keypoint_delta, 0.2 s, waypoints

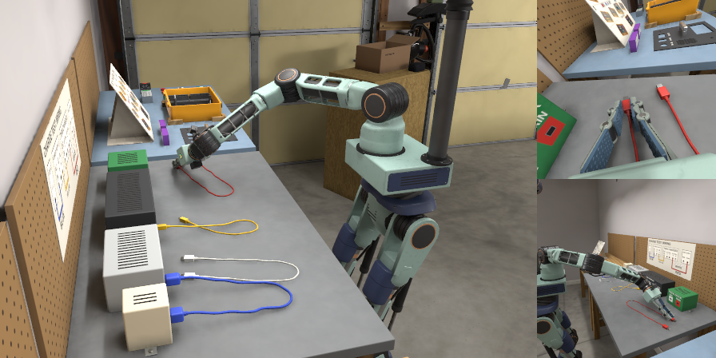R -330 707 1737, -47 53 70, 83 0 56, 17. Base. Camera 1590, 0 40 91, 100 0 0

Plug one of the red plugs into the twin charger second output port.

R507468495503500500474500484 B500500500
